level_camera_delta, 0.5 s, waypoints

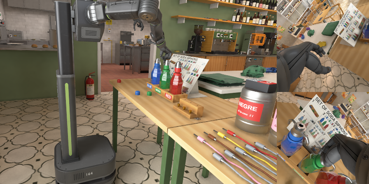R 192 144 1310, 0 100 0, 84 0 55, 0, tips 17 37 67, 15 37 104, 5 36 62, -9 34 56, -19 32 50. L -7 -82 1775, 0 100 -1, -100 0 5, 44, tips 13 -11 104, 20 -68 106, 6 -67 105, -9 -34 56, -18 -33 50. Base. Camera 1123, 1 28 96, 100 -5 0

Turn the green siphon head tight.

R557500472500500500500t501500501i499502501m500500500r500500500l500500500 L500500500t500500500i500500500m500500500r500500500l500500499 B500500500
